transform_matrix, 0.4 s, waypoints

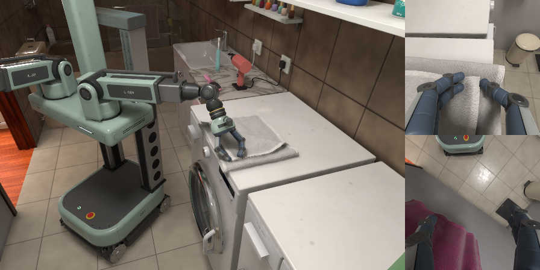R 664 85 927, 0 0 -100, 0 100 0, 126, tips 0 -75 146, 12 74 147, -12 74 147. L -12 787 878, 26 60 -75, 83 -54 -15, 28, tips 0 22 146, 12 -22 146, -12 -23 147. Camera 695 1103 1497, -69 -44 -57, -54 84 1
right matrix: -1.000 0.001 0.000 0.664 0.001 1.000 -0.002 0.085 0.000 -0.002 -1.000 0.927; gripper: 0.126; thumb: 0.000 -0.075 0.146; index: 0.012 0.074 0.147; middle: -0.012 0.074 0.147
left matrix: 0.495 0.829 0.260 -0.012 0.588 -0.540 0.603 0.787 0.640 -0.146 -0.755 0.878; gripper: 0.028; thumb: 0.000 0.022 0.146; index: 0.012 -0.022 0.146; middle: -0.012 -0.023 0.147

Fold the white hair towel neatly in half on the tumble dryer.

right matrix: -1.000 0.000 0.000 0.664 0.000 1.000 -0.001 0.084 0.000 -0.001 -1.000 0.927
left matrix: 0.495 0.829 0.261 -0.012 0.588 -0.540 0.602 0.786 0.640 -0.145 -0.755 0.878; gripper: 0.014; thumb: 0.000 0.014 0.146; index: 0.012 -0.016 0.147; middle: -0.012 -0.015 0.147
